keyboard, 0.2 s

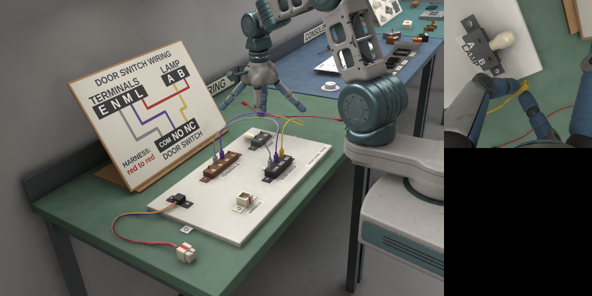R 79 520 1190, 1 100 -1, 26 0 97, 6, tips 0 -11 157, 121 0 141, 0 14 157, -121 0 141. Base. Camera 601, -4 47 88, 100 8 0

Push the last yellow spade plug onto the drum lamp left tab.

> a4 s16 q12 x2
